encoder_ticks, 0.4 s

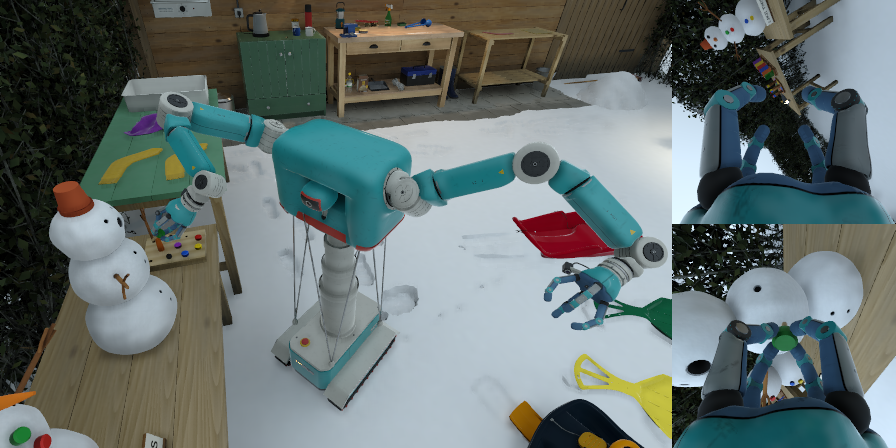R joints 111 57 -104 120 60 -90 -10, 519 -263 358, 63 -44 -64, 6 84 -53, 21, tips 0 -16 121, 18 0 122, 0 18 122, -17 0 121. L joints 44 134 -117 72 36 93 72, 151 712 417, 82 -39 -42, -49 -11 -86, 56, tips 0 34 123, 34 0 123, 0 -35 123, -35 0 123. Torso joints 385. Base. Camera 835 623 1028, -62 -48 -62, -62 79 1
3312,2698,867,3415,2728,1027,1929,21,0,-16,121,18,0,122,0,18,122,-17,0,121,2546,3578,721,2864,2460,3103,2871,56,0,34,123,34,0,123,0,-35,123,-35,0,123,385,0,0,2048

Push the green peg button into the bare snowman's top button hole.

3323,2616,865,3339,2691,1000,1916,6,0,3,109,-10,0,103,0,-10,103,9,0,104,2546,3577,720,2863,2460,3104,2871,56,0,34,123,34,0,123,0,-35,124,-35,0,123,385,0,0,2048
